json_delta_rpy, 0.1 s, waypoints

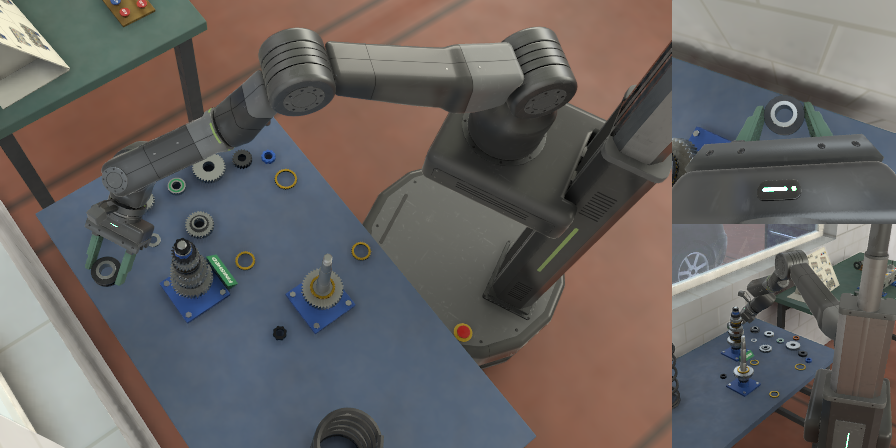R 606 582 64, 0 71 -71, 100 0 0, 56. Base. Camera 85 864 1397, 13 -39 -91, -89 -46 7

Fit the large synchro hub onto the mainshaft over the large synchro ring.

{"arm": {"position": {"x": -5.8, "y": -2.8, "z": 73.2}, "rotation": {"roll": 0.0, "pitch": 0.0, "yaw": 0.1}, "grip": 0.36}, "base": {"forward": -0.1, "left": 0.5, "turn_left": 0.0}}
